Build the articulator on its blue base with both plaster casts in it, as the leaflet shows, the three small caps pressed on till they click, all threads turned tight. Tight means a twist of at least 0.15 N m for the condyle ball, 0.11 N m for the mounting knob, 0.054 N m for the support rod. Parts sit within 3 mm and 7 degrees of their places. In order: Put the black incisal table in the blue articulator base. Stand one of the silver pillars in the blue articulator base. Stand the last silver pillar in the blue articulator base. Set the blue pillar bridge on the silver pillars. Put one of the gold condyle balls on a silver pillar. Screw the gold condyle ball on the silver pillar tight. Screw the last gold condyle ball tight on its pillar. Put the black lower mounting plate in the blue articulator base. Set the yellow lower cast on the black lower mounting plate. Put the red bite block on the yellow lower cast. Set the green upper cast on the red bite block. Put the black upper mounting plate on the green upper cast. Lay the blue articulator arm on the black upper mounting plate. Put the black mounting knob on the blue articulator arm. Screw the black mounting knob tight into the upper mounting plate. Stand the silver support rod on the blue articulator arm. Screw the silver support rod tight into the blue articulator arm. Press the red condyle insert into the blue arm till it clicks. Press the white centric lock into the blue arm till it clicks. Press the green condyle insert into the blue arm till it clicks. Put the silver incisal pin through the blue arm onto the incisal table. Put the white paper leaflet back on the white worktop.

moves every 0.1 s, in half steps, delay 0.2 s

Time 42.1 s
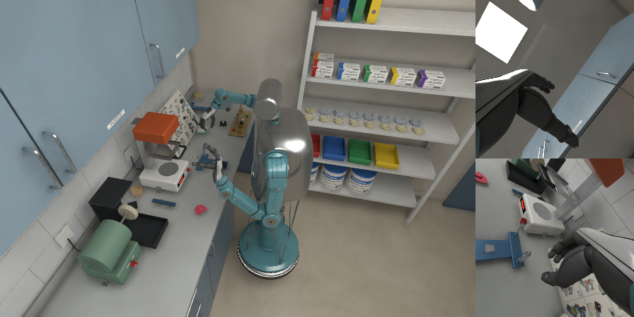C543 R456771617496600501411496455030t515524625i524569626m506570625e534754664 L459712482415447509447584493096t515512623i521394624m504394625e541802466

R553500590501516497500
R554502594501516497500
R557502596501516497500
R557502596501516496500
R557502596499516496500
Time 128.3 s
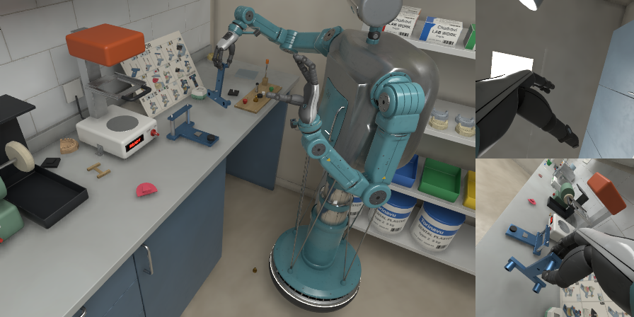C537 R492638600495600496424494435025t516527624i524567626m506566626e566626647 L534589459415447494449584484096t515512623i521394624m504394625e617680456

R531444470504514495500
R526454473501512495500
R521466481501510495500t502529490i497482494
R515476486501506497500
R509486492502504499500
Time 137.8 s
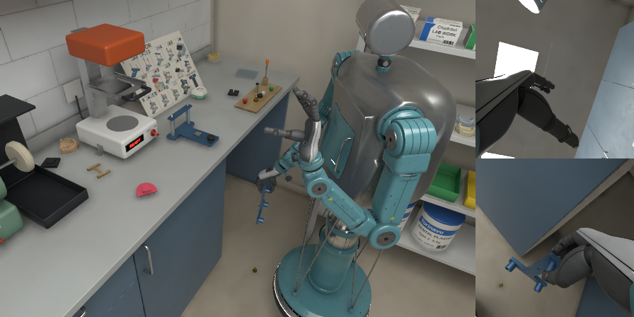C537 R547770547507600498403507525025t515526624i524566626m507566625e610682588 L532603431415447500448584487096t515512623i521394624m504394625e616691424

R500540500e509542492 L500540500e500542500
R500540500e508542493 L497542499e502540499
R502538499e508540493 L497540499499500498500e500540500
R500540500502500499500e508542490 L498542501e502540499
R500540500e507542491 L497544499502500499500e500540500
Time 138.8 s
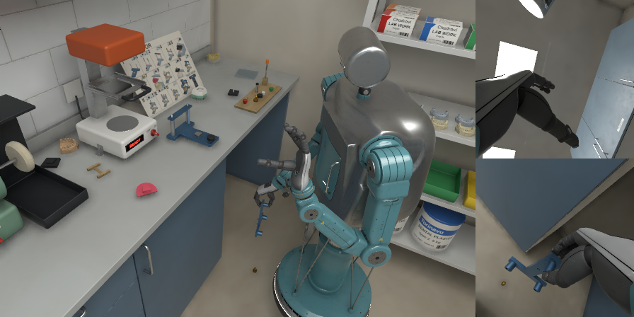C537 R547793547508600498403508525025t515526624i524566626m507566625e614705584 L529627431413450500450586487096t515512623i521394624m504394625e616713423

R502540499e508540490 L483554499501500495500e497540499
R500540500e507540489 L483554499500500496500e497540499
R500540500e507540489 L483556499500500496500e498540501
R498538501e506538490 L484554500500500496500e497540499
R500538500e507538489 L483554499501500495500e497540499
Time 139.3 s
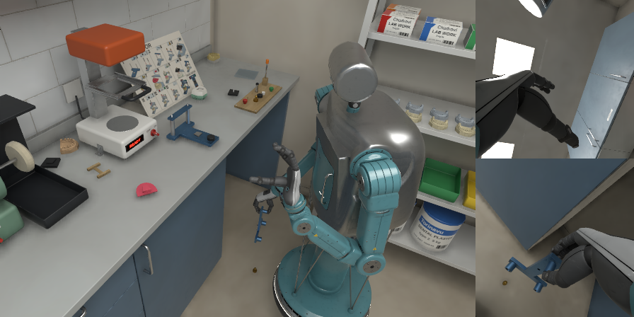C537 R547804547507600498403508525025t515526624i524566626m507566625e616716581 L525642431411454500455588488096t515512623i521394624m504394625e616724423

R500538500e509538488 L483554499501500495500e497540499
R500538500e510538485 L483554499500500496500e497540499
R497536499e510538482 L484554500499500494500e497538499
R498534501e510536482 L484552500500500493500e497540499
R500530500e513534483 L486546499e493540500
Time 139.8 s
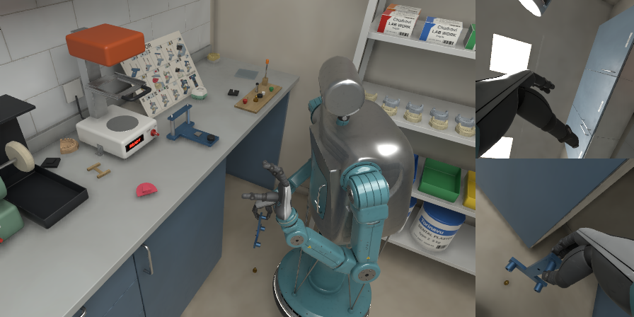C537 R547815547507600498403508525025t515526624i524566626m507566625e618726577 L520657431409459499459590488096t515512623i521394624m504394625e615735423

R499522498e515528482 L490532499501500497500e491534501
R497512499501500502500e513516478 L495518499e496518500
R498502501e510504482
hold
hold
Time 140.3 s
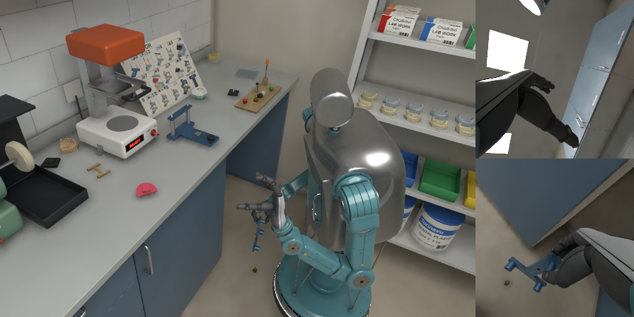C537 R546819547507600499403507525025t515526624i524566626m507566625e622732573 L518665430408461499461592489096t515512623i521394624m504394625e613742423

hold
hold
R502502499 L500504500
R502512499e509510481 L497514499e500510500
R502526499e515522466 L493530500499500498500e499526498
R503540501499500498500e513532462 L486552499500500496500e499536498
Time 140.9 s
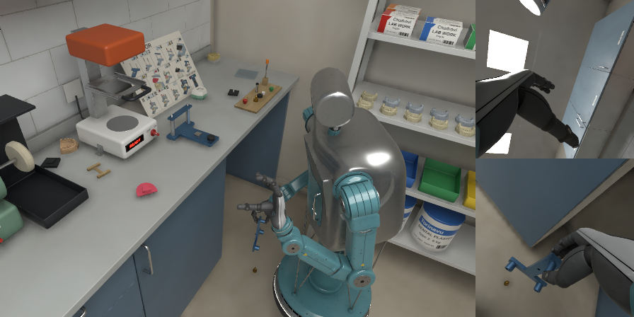C537 R546820547507600499403507525025t515526624i524566626m507566625e622733571 L517665430408461499462592489096t515512623i521394624m504394625e614742423

R503548501e507536461 L480568498500500493500e502538499
R502550499e504536463 L478574499500500493500e502538499
R500544500e502534471 L478566499500500493500e497538499
R500540500e500532477 L481560500500500493500e497538499
R500542500e499532475 L481562500500500493500e498536501
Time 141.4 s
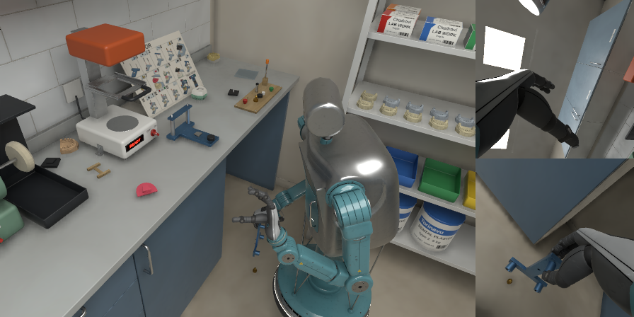C537 R547832547508600498403508525025t515526624i524566626m507566625e624742561 L513682430406466499467594489096t515512623i521394624m504394625e614752423

R500538500e498530478 L483556499500500493500e497536499
R500536500e498530478 L483556499500500493500e497536499
R500538500e498530478 L483558499500500493500e497536499
R499538498e497532476 L483560499500500493500e498536501
R497536499e496530474 L484558500500500493500e497536499
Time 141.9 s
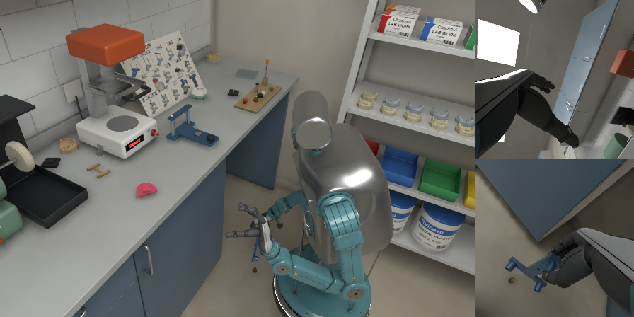C537 R547843547508600498403508525025t515526624i524566626m507566625e624751555 L508698430404473499473596489096t515512623i521394624m504394625e613762423

R497530499501500502500e498528473 L486550499e495536499
R496518500e502520476 L493530500501500497500e495530499
Re500508481 L497510499e497514499
Le500502500
hold
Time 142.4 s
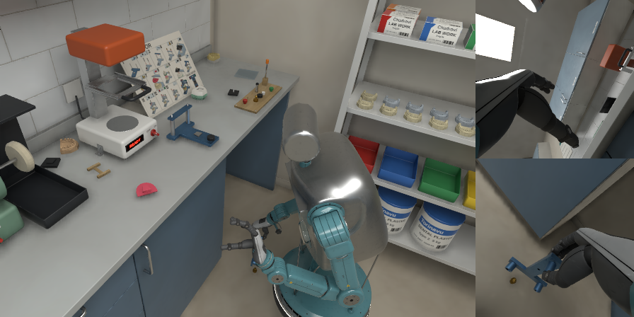C537 R546851547507600498403507525025t515526624i524566626m507566625e624757549 L504710429403477499477597490096t515512623i521394624m504394625e612770423

hold
hold
hold
Re498502529
Re496502551
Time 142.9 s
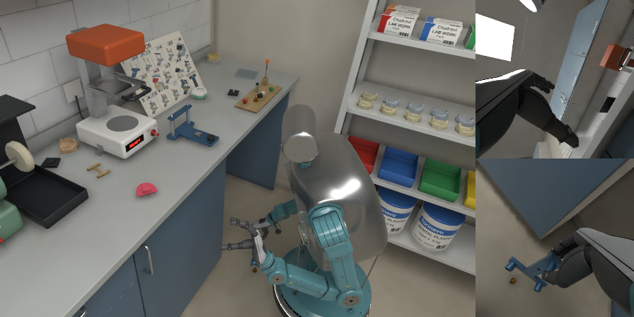C537 R546851547507600498403507525025t515526624i524566626m507566625e624757549 L504710429403477499477597490096t515512623i521394624m504394625e612770423

Re492502558
Re488502558
R505506501e488502551
R518516503500502500500e493500532
R531526505497504499500e499498517
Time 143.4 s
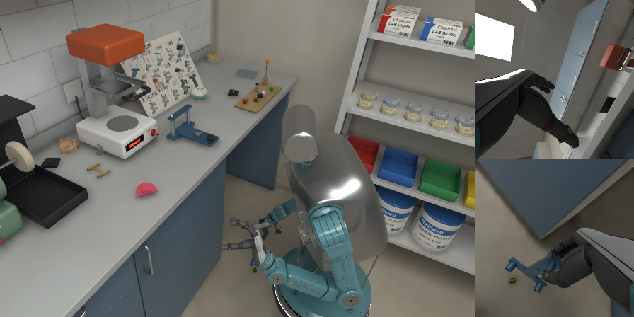C537 R546851547507600499403507525025t515526624i524566626m507566625e621757563 L504710429403477499477597490096t515512623i521394624m504394625e612770423

R538532505497504499500e500496512
R541538506499504498500e495500512
R538542505499506498500e490506511
R532546507497506499500e483512507
R522550506497506499500e477518500
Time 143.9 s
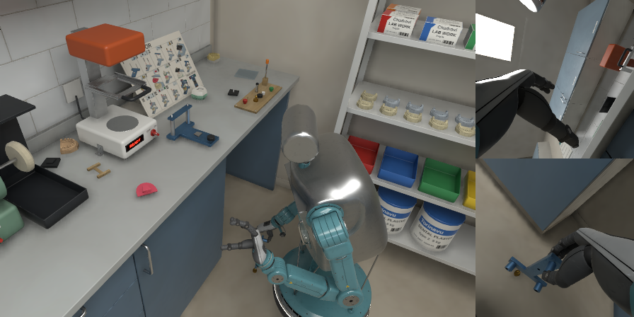C537 R555860548508600497404508528025t515526624i524566626m507566625e620757566 L504710429403477499477597490096t515512623i521394624m504394625e612770423

R513548502e472522496
R506542499499504498500e469522499
R503528501e475516505
R501512502499502498500
R500502500
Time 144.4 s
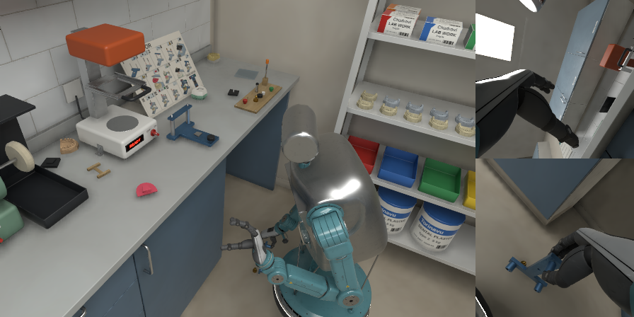C537 R560872549508600495406509532025t515526624i524566626m507566625e613762566 L504710429403477499477597490096t515512623i521394624m504394625e612770423

hold
hold
R500510500
R499522503e482512497
R498526501e475514501
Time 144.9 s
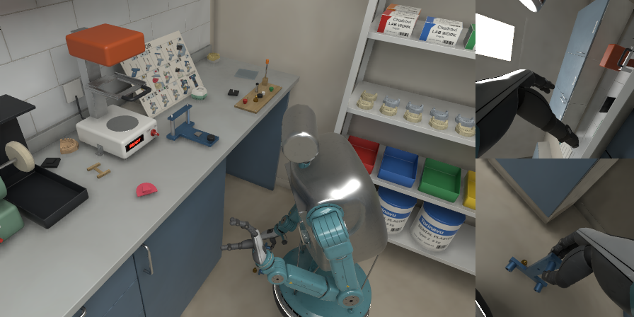C537 R560873549509599495406510533025t515526624i524566626m507566625e612763566 L504710429403477499477597490096t515512623i521394624m504394625e612770423

R498524501e476514498
R500524500e478514494
R500526500498500501500
R499524503
R501520502
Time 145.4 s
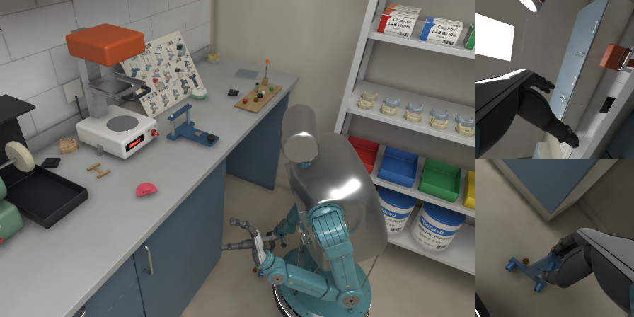C537 R559880549508599495406510533025t515526624i524566626m507566625e605767565 L504710429403477499478597490096t515512623i521394624m504394625e612770423

hold
R500502500
R500500500
hold
hold
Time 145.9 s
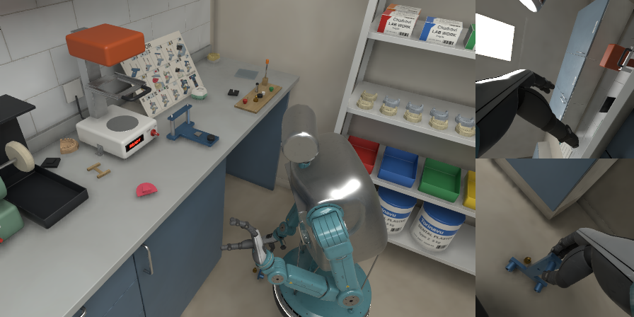C537 R559884550508599494406510533025t515526624i524566626m507566625e603768564 L504710429403477499477597490096t515512623i521394624m504394625e612770423

R500500500
R500502500
R500502500
R500502500
R500504500
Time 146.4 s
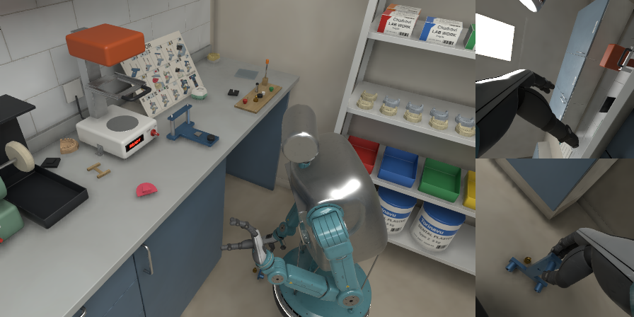C537 R559884550508599494406510533025t515526624i524566626m507566625e602769564 L504710429403477499477597490096t515512623i521394624m504394625e612770423

hold
R500504500t504529490i498483493m498485494
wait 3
R498492501
R498482501m500487494
R500474500
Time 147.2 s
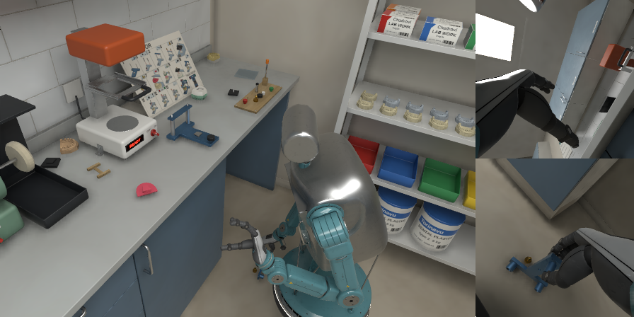C537 R560884550509599494406510533025t515525624i524565625m505565625e603768564 L504710429403477499477597490096t515512623i521394624m504394625e612770423

R500474500e519486517
R500482500
hold
hold
hold
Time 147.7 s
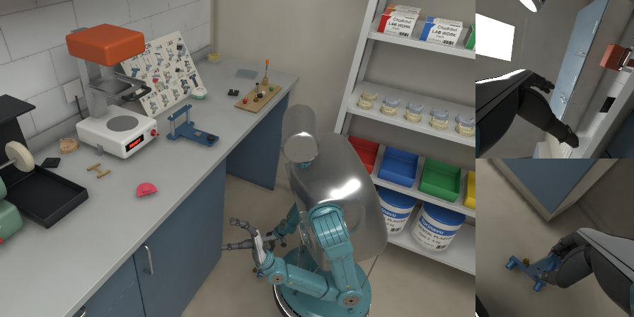C537 R559879550508599494406510533025t516525624i524566625m506565625e607766566 L504710429403477499477597490096t515512623i521394624m504394625e612770423

hold
R495500503
R489502504502498499500
R485502506
R487500505501498497500
R487500505501498497500t502529490i498483494
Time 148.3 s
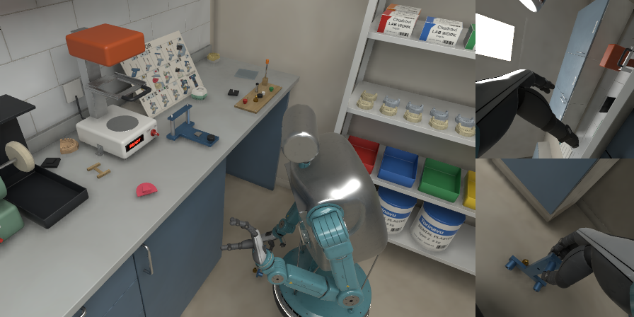C537 R558880550509599495406510532025t516525624i524566625m506565625e605766567 L504710429403477499477597490096t515512623i521394624m504394625e612770423

R487500505502498499500
R492500502502498499500
R498498501
hold
hold
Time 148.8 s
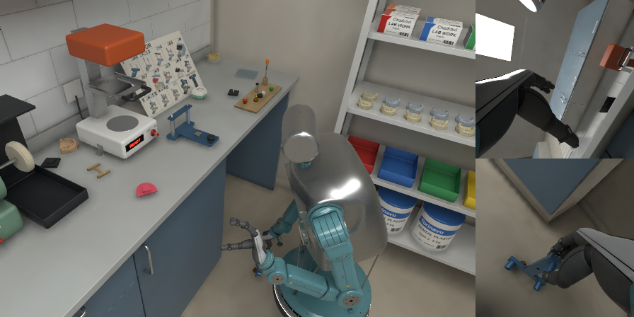C537 R555880551510599496405511531025t515525624i525565625m506566625e604767567 L504710429403477499477597490096t515512623i521394624m504394625e612770423

hold
R497500499502504499500
R496500500503508498500
R494498501503508501500
R493496504
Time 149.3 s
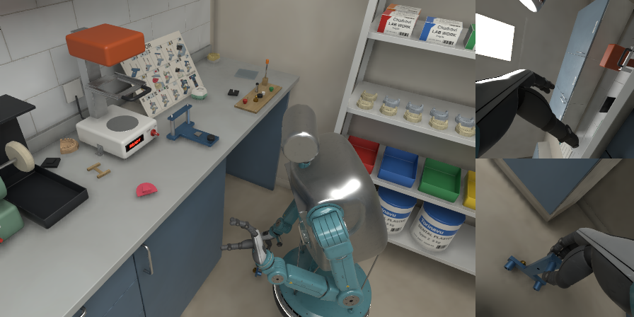C537 R555880551511599497406512534025t515525624i525565625m506566625e604767567 L504710429403477499477597490096t515512623i521394624m504394625e612770423

R493496504500500500500
R495494503
R494494501
R494494501
R492496502
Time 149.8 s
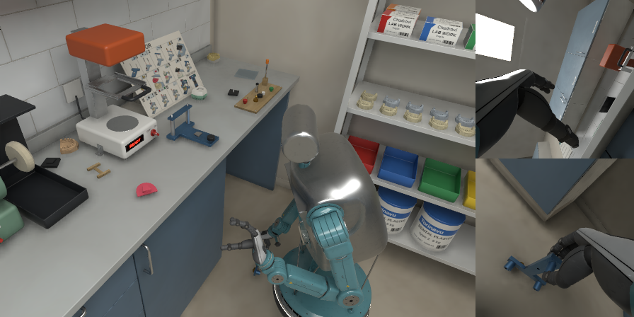C537 R553879552511599497407511535025t515525624i525565625m506566625e604767567 L504710429403477499477597490096t515512623i521394624m504394625e612770423

R492496502
R492496502t504529490m500486494
R494496501
R493498504
R493498504
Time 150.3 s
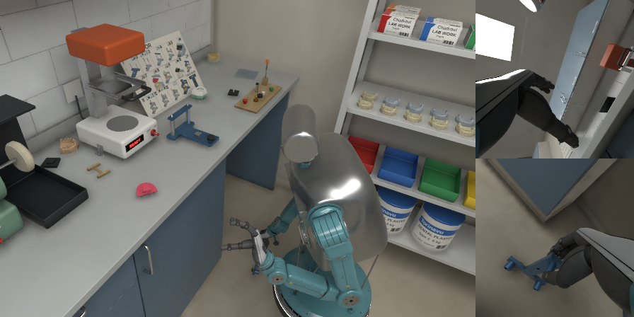C537 R551878553511599497407511535025t515525624i525565625m507566625e603767568 L504710429403477499477597490096t515512623i521394624m504394625e612770423

R493498504
R492498502
R492496502
R495496503
R495498503t505530490i496483494m499485494
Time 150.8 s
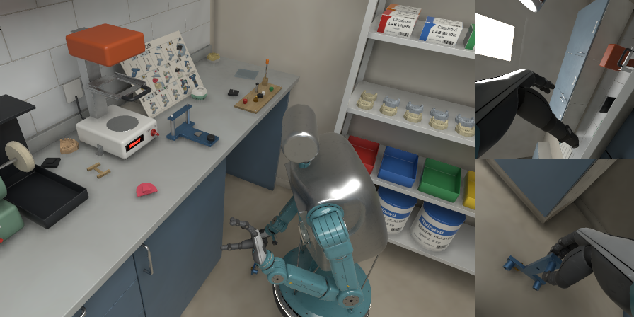C537 R549878553511599497407511535025t515525624i525565625m507566625e602767569 L504710429403477499477597490096t515512623i521394624m504394625e612770423

R495498503
R492496502
R492496502
R494496501
R494494501
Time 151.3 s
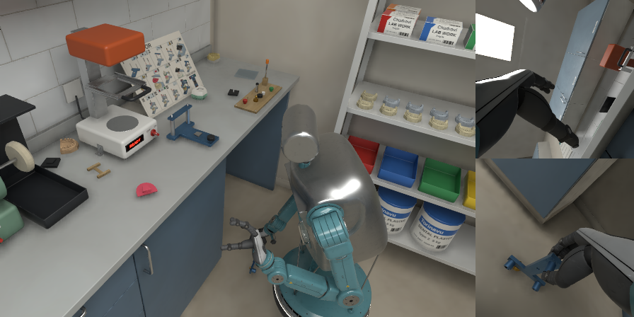C537 R547877554511599497407511535025t516525624i524566625m507565625e601767570 L504710429403477499477597490096t515512623i521394624m504394625e612770423

R494492501
R497490502
R498486501
R498482501
R498480501
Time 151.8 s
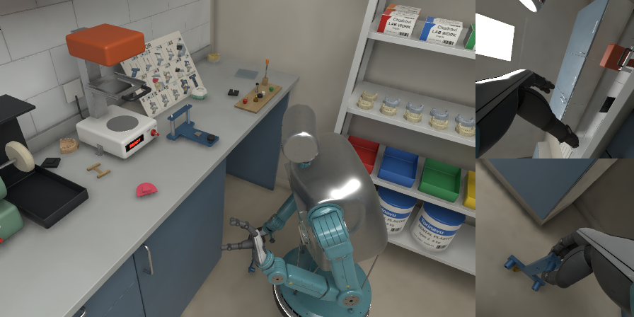C537 R546875554511599497407511535025t516525624i524566625m507565625e602767571 L504710429403477499477597490096t515512623i521394624m504394625e612770423

R498482501
R498488501
hold
hold
hold
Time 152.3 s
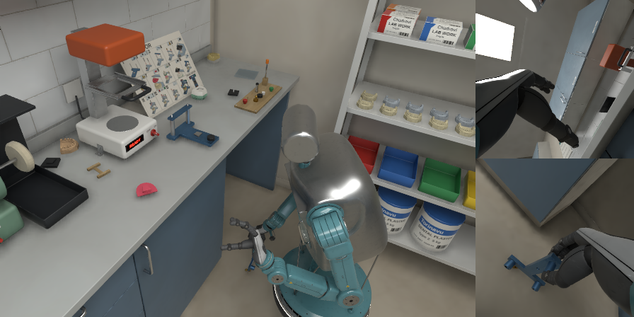C537 R546871555511599497407511535025t516525624i524566625m507565625e603765573 L504710429403477499477597490096t515512623i521394624m504394625e612770423

hold
R488500507
R475502517
R469502523
R469502523
R471502522
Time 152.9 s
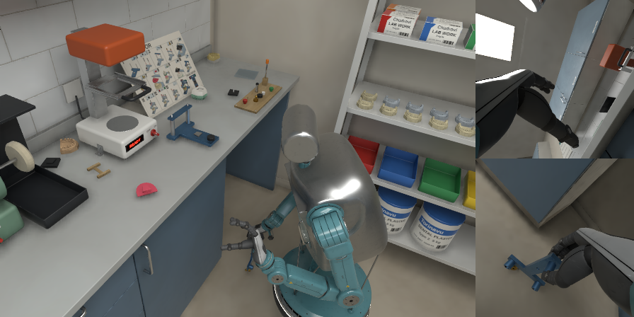C537 R542872557511599497407511535025t516525624i524566625m507565625e600766575 L504710429403477499477597490096t515512623i521394624m504394625e612770423

R470504520
R470504520t502530490
R468502521
R471502522
R474500520e476502514
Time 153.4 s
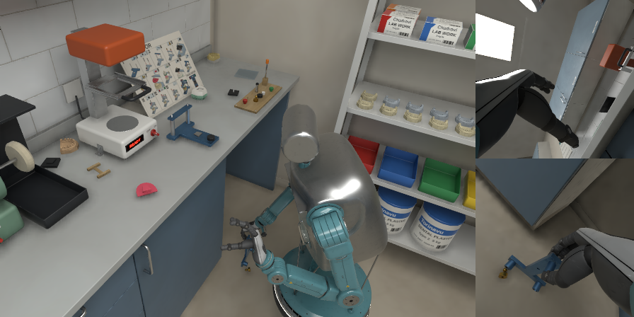C537 R534873563511599497407511535025t516525624i524566625m507565625e594767578 L504710429403477499478597490096t515512623i521394624m504394625e612770423

R486500511e486500511
Re493500504
hold
hold
hold
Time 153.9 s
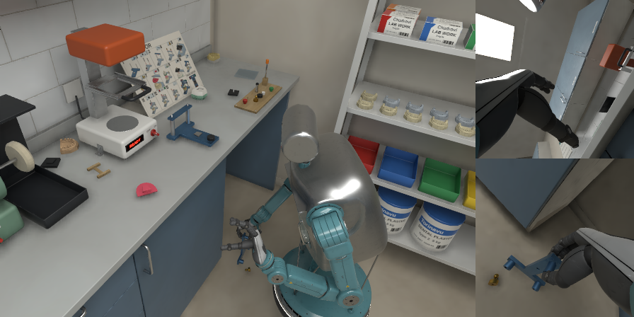C537 R530873566511599497407511535025t515525624i524565625m507565625e590767579 L504710429403477499477597490096t515512623i521394624m504394625e612770423

R499498498e489498513
Re477494528
Re468492533
Re467492531
Re466492529
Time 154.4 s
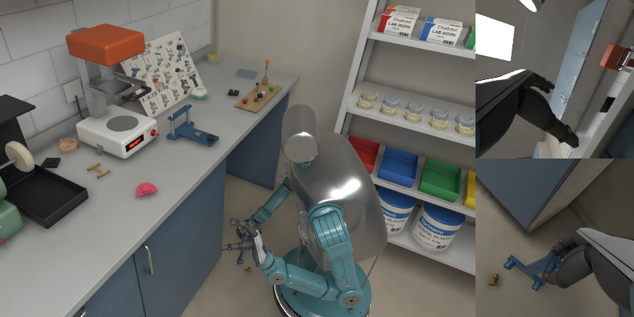C537 R530873565511599497407511535025t515525624i524565625m507565625e586766584 L504710429403477499478597490096t515512623i521394624m504394625e612770423

Re464492526
hold
Re486496508
hold
hold
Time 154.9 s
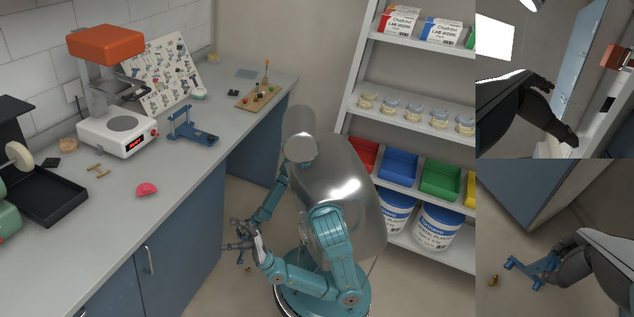C537 R530873565511599497407511535025t515525624i524565625m507565625e579765589 L504710429403477499477597490096t515512623i521394624m504394625e612770423

hold
R501502497502492503500
R501504495501484506500
R503506494502482508500
R502506492502482508500
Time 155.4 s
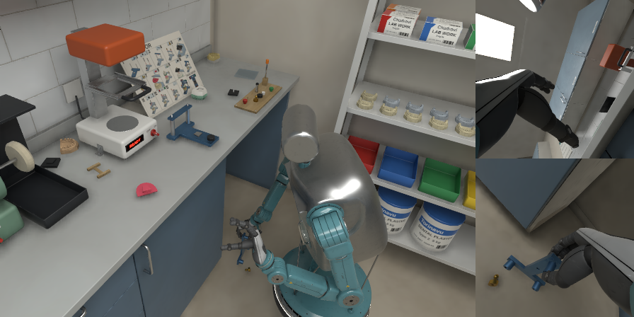C537 R530874565509600498405509531025t515525624i524565625m507565625e579765588 L504710429403477499478597490096t515512623i521394624m504394625e612770423

R502506492502482508500
R502506492502482508500
R503506494502482508500
R502506492502482508500
R502506492502484508500
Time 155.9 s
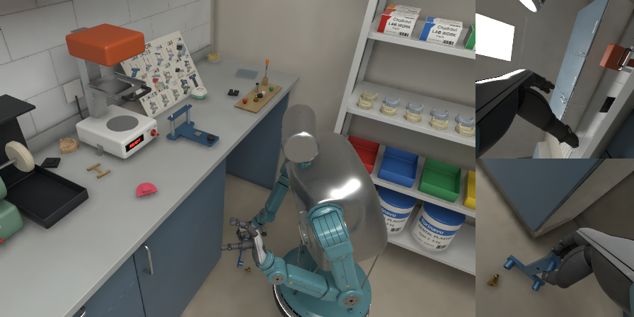C537 R530876563502600501401502515025t515525624i524565625m507565625e581766586 L504710429403477499477597490096t515512623i521394624m504394625e612770423

R502506492501484509500
R503504494501482509500
R503506494502482508500
R502512496
R502516499
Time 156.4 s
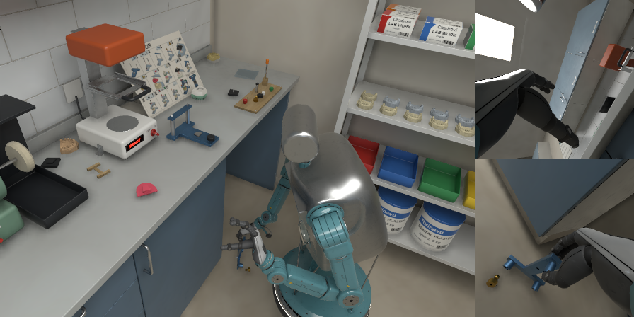C537 R531878561494600502400494498025t515525624i524565625m507565625e581767584 L504710429403477499477597490096t515512623i521394624m504394625e612770423

R502520499
R503520501
R503518501
R503516501
R502510499
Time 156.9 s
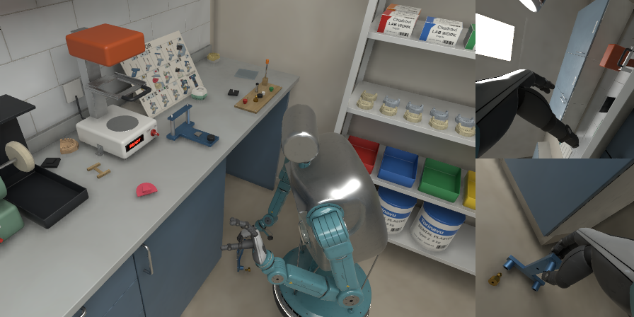C537 R531883561493600503400493495025t515525624i524565625m507565625e578770579 L504710429403477499478597490096t515512623i521394624m504394625e612770423

hold
hold
hold
R503500501501500502500
R507500500t504530490i498484495
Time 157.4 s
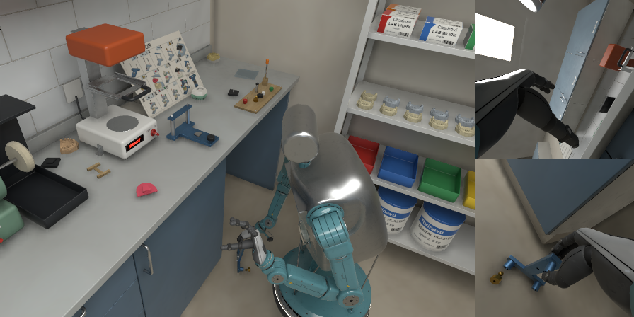C537 R532884561493600503400493496025t515525624i524565625m507565625e576771577 L504710429403477499477597490096t515512623i521394624m504394625e612770423

R509500499
R509500499
R507500500501500502500
R507500500
hold
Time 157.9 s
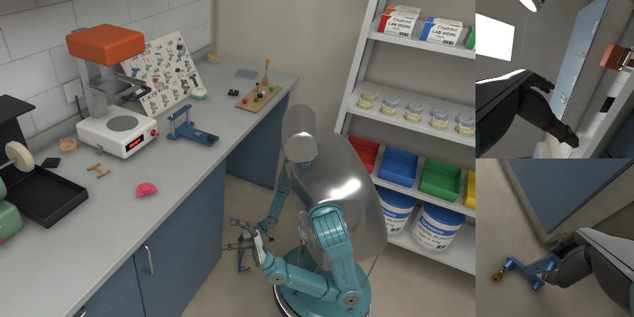C537 R533885561492600503400492496025t516525624i525566625m507566625e577771576 L504710429403477499477597490096t515512623i521394624m504394625e612770423

hold
hold
R502498499
R504498500
R507498500
hold
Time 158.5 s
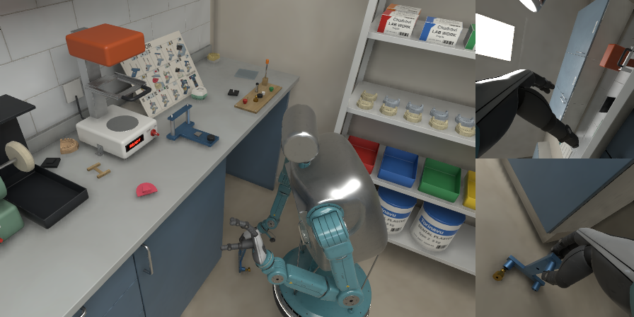C537 R535885561492600503400492496025t516525624i525566625m507566625e578771576 L504710429403477499477597490096t515512623i521394624m504394625e612770423

R504498500
R505498501
R505496501
R504496500
R504496500
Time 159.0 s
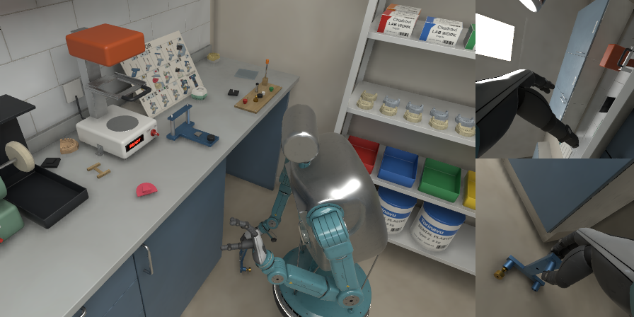C537 R536884561492600504400492495025t516525624i525566625m507566625e579770577 L504710429403477499477597490096t515512623i521394624m504394625e612770423

R504498500
R505498501
R504496500
R504496500
R504496500
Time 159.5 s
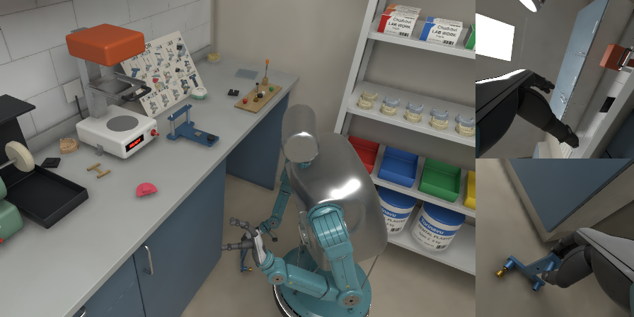C537 R537884561492600504400492495025t516525624i525566625m507566625e580770578 L504710429403477499477597490096t515512623i521394624m504394625e612770423

R504496500
R504496500
R505498501
R505498501
R504496500
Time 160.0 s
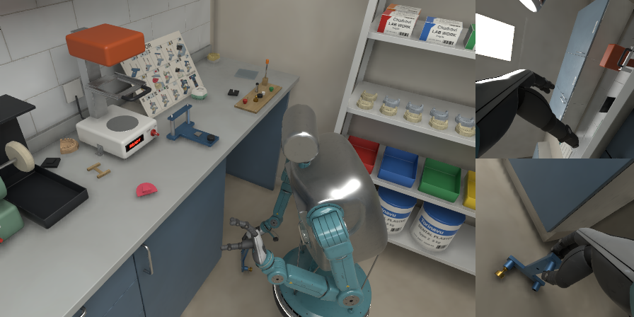C537 R538883561492600504400492496025t516525624i525566625m507566625e581769579 L504710429403477499477597490096t515512623i521394624m504394625e612770423

R504496500
R504498500
R504498500
R504498500
R504498500
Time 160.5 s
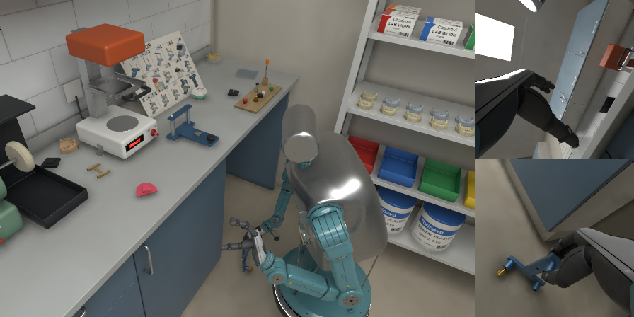C537 R540883561492600503400492495025t516525624i525566625m507566625e582769580 L504710429403477499477597490096t515512623i521394624m504394625e612770423

hold
hold
hold
R502500503
R501500506497498499500
R502500503
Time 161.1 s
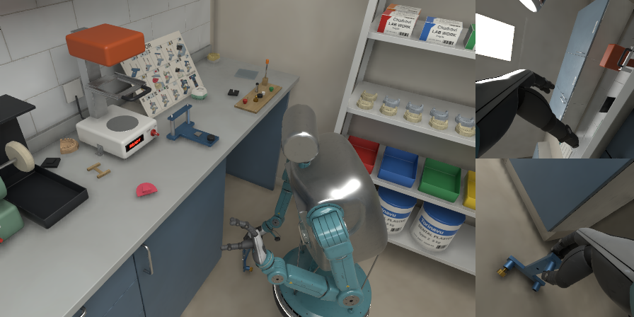C537 R540883561492600504400492495025t516525624i525566625m507566625e582769580 L504710429403477499477597490096t515512623i521394624m504394625e612770423

R501500502499500498500
R502498499
R503498501
Rm499484493
R503500501501500497500
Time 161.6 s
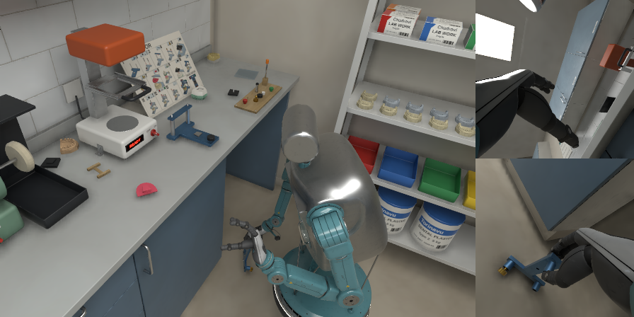C537 R541883562493600502400493495025t516525624i525566625m507566625e582769580 L504710429403477499477597490096t515512623i521394624m504394625e612770423

R498500501501500495500
R494498501499500491500
R490498499498500489500
R490498499501500490500
R490500499501500490500
